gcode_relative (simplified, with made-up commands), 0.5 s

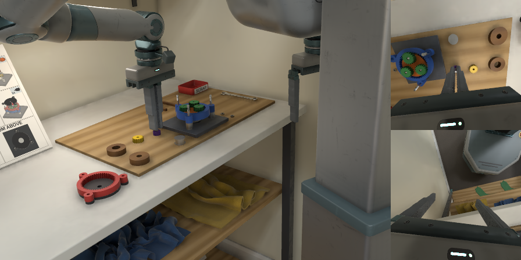R 415 -317 31, 0 0 -100, 0 100 0, 128. L 572 86 40, 0 1 -100, -37 93 1, 7. Base. Camera -481 467 486, 83 -39 -39, -45 -89 -7

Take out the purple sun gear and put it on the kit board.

T2 G91 G1 X0.4 Y0.4 Z-0.1 A0.0 B0.0 C0.0 S19.6
